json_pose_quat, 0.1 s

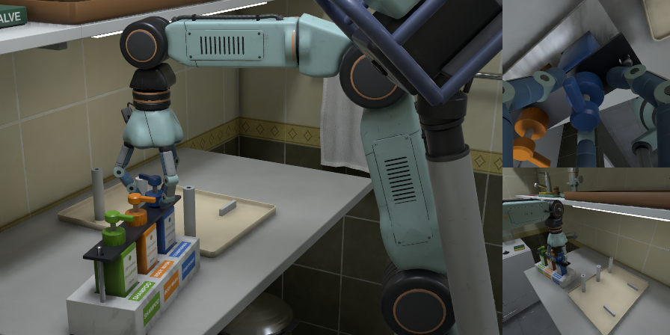R 419 -51 1004, 0 0 -100, -99 -14 0, 41, tips 0 -29 146, 25 15 147, -25 14 146. Base. Camera 207 1044 1428, 5 -95 -32, -100 -5 0
{"arm": {"position": [0.419, -0.051, 1.004], "rotation": [0.001, -0.754, 0.657, -0.002], "gripper": 0.041, "thumb": [0.000, -0.029, 0.146], "index": [0.025, 0.015, 0.147], "middle": [-0.025, 0.014, 0.146]}, "base": [0.000, 0.000, 0.000]}

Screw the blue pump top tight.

{"arm": {"position": [0.419, -0.051, 1.027], "rotation": [0.001, -0.771, 0.637, -0.002], "gripper": 0.042, "index": [0.026, 0.015, 0.147]}}
